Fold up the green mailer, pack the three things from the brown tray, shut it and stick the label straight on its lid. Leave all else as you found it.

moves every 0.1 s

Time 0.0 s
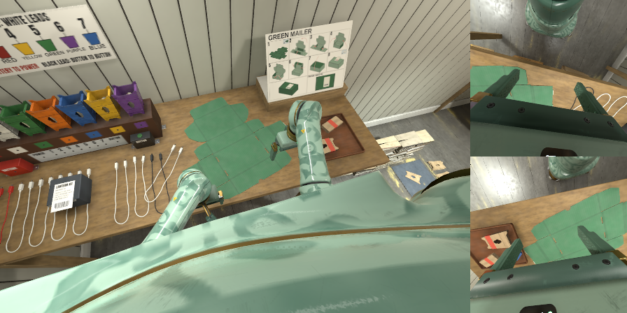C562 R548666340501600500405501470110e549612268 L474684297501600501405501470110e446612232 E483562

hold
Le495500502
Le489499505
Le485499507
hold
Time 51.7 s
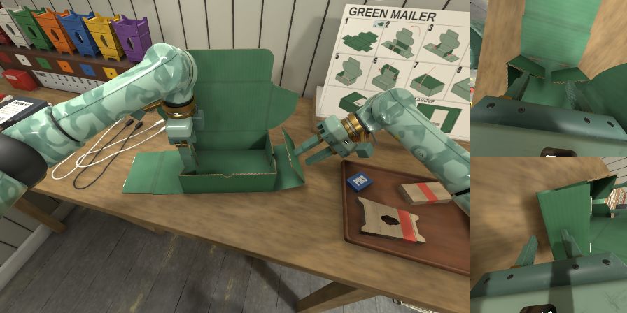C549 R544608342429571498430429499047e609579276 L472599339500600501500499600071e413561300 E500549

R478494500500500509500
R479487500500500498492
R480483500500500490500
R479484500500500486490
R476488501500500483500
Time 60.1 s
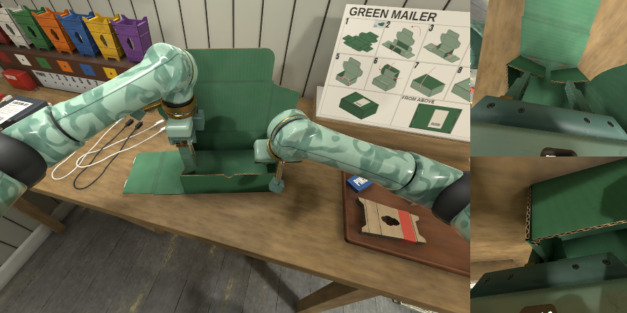C549 R525612343498588547400500497015e593574292 L472599339500600500500500600070e414561299 E500549

hold
R501501500500500500495
R502501500
R503502500
R503505500500500500497
R503509500
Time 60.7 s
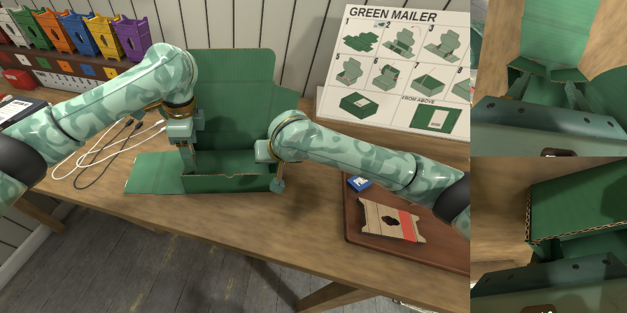C549 R526612343499588547400500497009e593574291 L472599339500600501500499600070e414561299 E500549

R502513500
R503519500
R503524500499500500495
R502523500498500501509
R502523500498500500490
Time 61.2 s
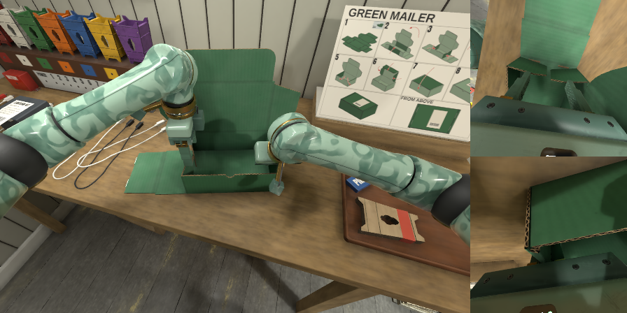C549 R526615344499589546400500497010e593575292 L472599340500600501500499600070e414561300 E500549

hold
R502517502502500500509
R502517502502500500490
R502516502502500500497
hold
R502516503502500500495
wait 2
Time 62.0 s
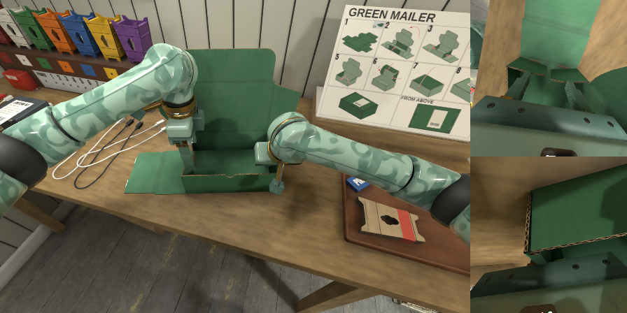C549 R526615343499589545400500497009e593575292 L472599340500600500500500600070e414561300 E500549

R501511501 L498498500
R501506500 L494492499
L484485494500498500500
R501505500503500500505 L475481489500495500460e475488492
L468485487500487500460
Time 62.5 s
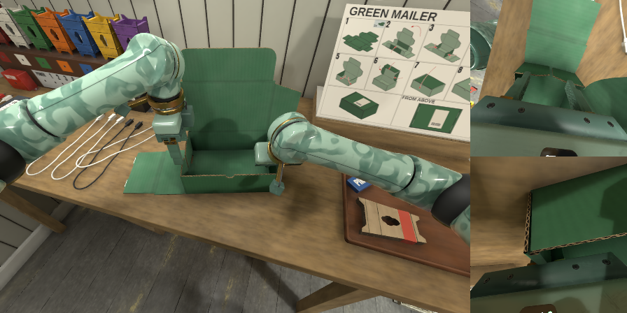C549 R526615342499589545400500497009e593575291 L467594337500600500498500600070e407557297 E500549

L467490489500478500460
L470495492499468500463
L473498496499460500500
L474501498500457500500
L474502499500457500500e481493486
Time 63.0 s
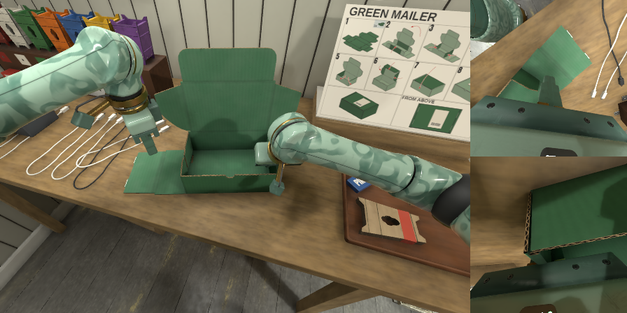C549 R526615342499589545400500498009e593575291 L450591332500600501441500581000e392550290 E500549

L471505501500457500500e482497485
L467510504499458500500
R500506500 L463516507499459500500
L462520508500462500500
L466522508500469501500
